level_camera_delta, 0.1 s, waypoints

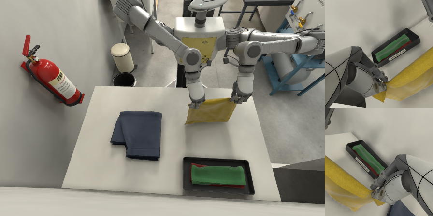R 139 658 385, 0 100 -1, 21 -1 -98, 0, tips 17 40 135, 27 53 136, 5 54 136, -11 52 131. L 330 656 407, 0 100 0, 0 0 100, 0, tips 16 -38 135, 27 -53 135, 7 -55 136, -11 -51 132. Base. Camera 919, -4 87 49, 100 4 0

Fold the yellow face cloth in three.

R502480538501504500500t503524490i494486494m500493496r500500500 L502481521500504500500t503473489i494513495m499509496r500500500 B500500500
